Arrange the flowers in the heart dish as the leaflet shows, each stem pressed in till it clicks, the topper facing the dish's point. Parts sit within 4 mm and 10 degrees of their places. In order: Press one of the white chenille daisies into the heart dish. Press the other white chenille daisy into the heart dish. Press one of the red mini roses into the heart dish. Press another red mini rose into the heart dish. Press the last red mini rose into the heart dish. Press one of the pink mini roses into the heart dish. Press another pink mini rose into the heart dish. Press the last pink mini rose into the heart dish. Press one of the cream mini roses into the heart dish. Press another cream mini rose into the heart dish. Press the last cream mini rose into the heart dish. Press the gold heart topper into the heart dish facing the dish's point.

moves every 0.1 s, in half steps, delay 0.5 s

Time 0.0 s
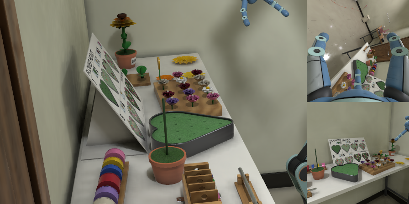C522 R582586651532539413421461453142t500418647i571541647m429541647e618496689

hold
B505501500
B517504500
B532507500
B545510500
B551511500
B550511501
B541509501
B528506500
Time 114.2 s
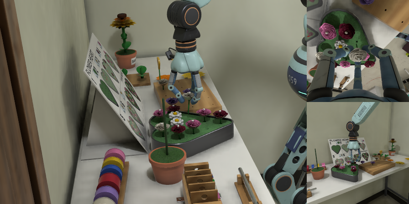C522 R513638597500600500600500506025t500479646i518510646m482510646e571520634

hold
hold
hold
R500496500t500498500i502501500m498501500
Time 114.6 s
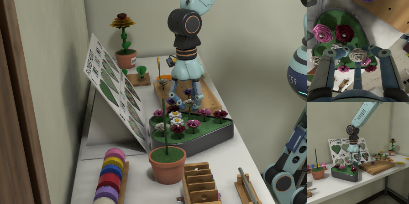C522 R513644597500600500600500506025t500479646i518510646m482510646e568523632

R500490500500500502500t500489501i509505501m491506501
R502480502496500508500t500481501i517510501m483510501
R502472502490500516500t500480500i518510500m482511500
R502468500484500522500
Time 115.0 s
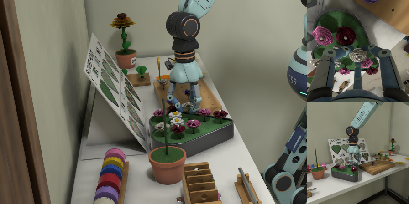C522 R512645597500600500600500506025t500479646i518510646m482510646e567525632

R502472498482500528500
R500478494480500530500
R498482488478498530500i501501500m499500500
R498488486480498530500
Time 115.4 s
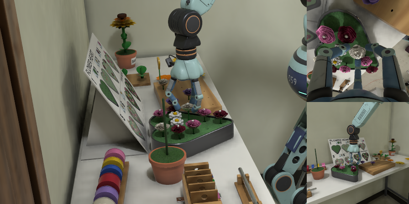C522 R512642597496600497600504506050t500466647i528516647m472516647e569522633

R498490488480500530500
R500492490480500530500
R500494490480500532500
R500496488480500532500
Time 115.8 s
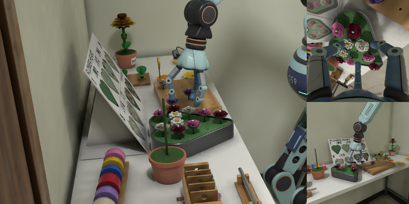C522 R512636595476596483597525504071t500456647i538521646m462522646e576513637

R500498490480500530500
R500506492480500530500
R502512496484500528500
R502522500490500518500
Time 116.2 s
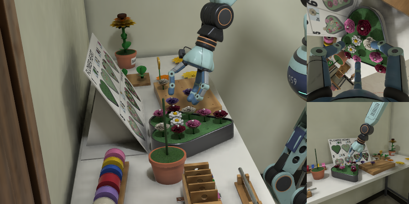C522 R511634592455584469588547499071t500456647i538522646m462522646e580509639

R500530504
R500536508
R502532508i504507502
R502524504i506514503
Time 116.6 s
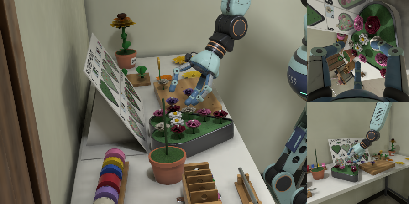C522 R510634590438567458576565491071t500456647i538522646m462522646e578511637

Ri510519504
Ri512524504
Ri514526504
R500508498i516529504
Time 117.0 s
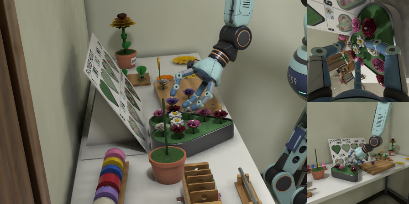C522 R510639591434562456572569489065t500456647i532509644m462522646e574516635

R502488498i517531504
R502468498496502496500i518532503
R500456506492510486500i515529500
R498456516488520478500i509522498
R494464526486526476500i504512498
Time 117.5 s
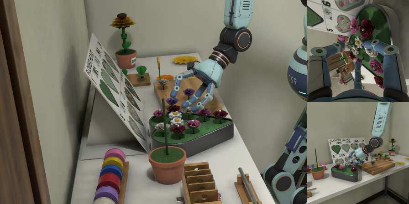C522 R510639591434562457572569489064t500456647i531507643m462522646e573518634

R492478536488528478500i493490500
R490488540488528478500i488484501
R490494540488528480500i489483501
R490496540488528480500
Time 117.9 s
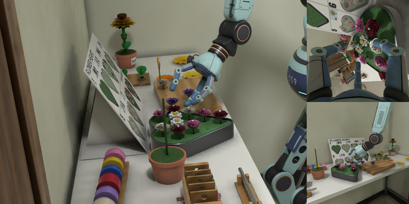C522 R510633592435563457574566486079t500456647i546530648m462522646e577512638

R492498538490528480500i497495500
R490498538490530480500
R490500536490530482500
R492500536490530482500
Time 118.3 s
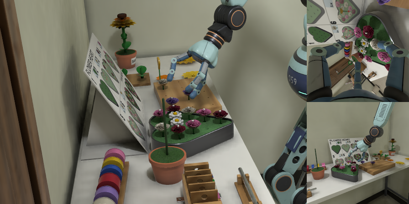C522 R509628599439570463579551465079t500456647i544532647m462522646e582506643

R492500536490530482500
R492500536490532482500
R492500534490532484500
R492498532490532484500
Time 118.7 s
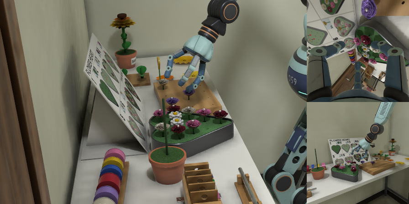C522 R507627608442576470575535444072t500456647i538523647m462522646e583504647

R490498534492532484500
R490500534492530484500
R490500534492532484500
R492500536492532486500
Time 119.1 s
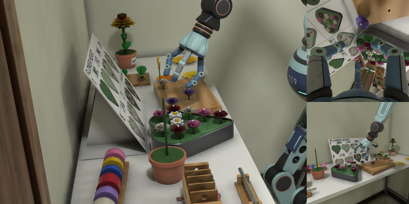C522 R505627616447581477563520425072t500456647i538522647m462522646e583503650

R492500534492532486500
R492500534494534486500
R492500534494532486500
R490498534494532488500
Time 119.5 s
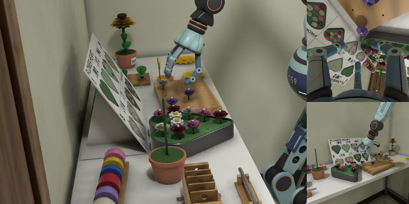C522 R503627623452586483546508411072t500456647i538522647m462522646e583503652

R492500534494534488500
R492500532494534488500
R492500532494534488500
R490500532494534488500
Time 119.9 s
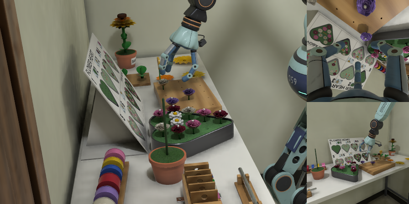C522 R502627631458590489522498403072t500456647i538522647m462522646e582503654

R492500532496534488500
R492500534496534490500
R490500534496534490500
R490500534498534490500
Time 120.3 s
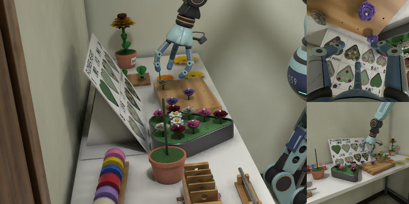C522 R500627639465593494497492400072t500456647i538522647m462522646e580504656

R490500532498534490500
R492500534498534490500
R492500534498534490500
R490500534498534492500
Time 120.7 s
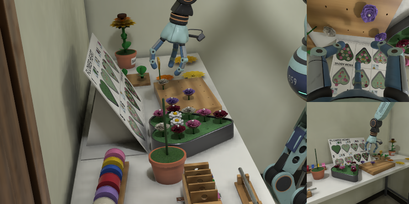C522 R499627646472596498470489405072t500456647i538522647m462522646e578505658

R490502536498534492500
R492506536500534492500
R490510538500534492500
R490514538500534492500
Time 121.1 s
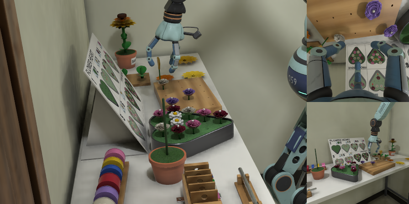C522 R497627654479598502446491416072t500456647i538522647m462522646e574508660

R490520536500532492500
R492530532500528492500
R494540526502524494500
R496540516502514498500
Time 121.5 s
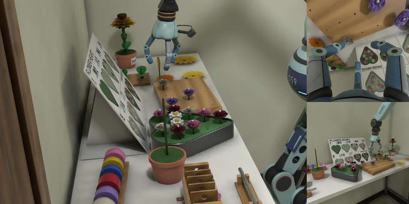C522 R495628662487599505425494434072t500456647i538522647m462522646e571510662

R498534506
R500524502
R500514500500500500500
R500506500
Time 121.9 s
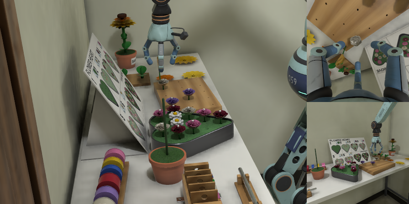C522 R493633670495600507412499453072t500456647i538522647m462522646e565516665

hold
hold
R502528498t500506500i495496500m505497500
R504554496t500512500i490493500m510494500
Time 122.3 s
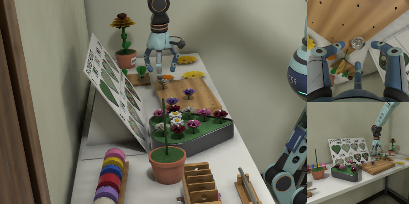C522 R493640672496600508409500459072t500456647i538522647m462522646e561520666

R502552498t500512500i489493500m510494500
R500532502t500512500i489494500m510494500
R500518502t500512500i489494500m510494500
R500508500t500505500i495497500m509495500
